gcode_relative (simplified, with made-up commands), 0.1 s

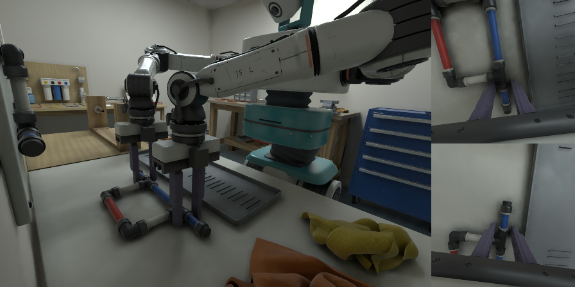R 483 -179 16, 0 0 -100, -100 6 0, 37. L 491 38 16, 0 0 -100, -100 4 0, 37. Base. Camera 715 339 282, -68 -68 -27, -72 69 5

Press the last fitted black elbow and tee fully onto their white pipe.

T1 G91 G1 X1.0 Y-0.2 Z7.0 A0.0 B0.0 C0.0 S0.3
T2 G91 G1 X0.8 Y-1.1 Z7.0 A0.0 B0.0 C0.0 S0.3
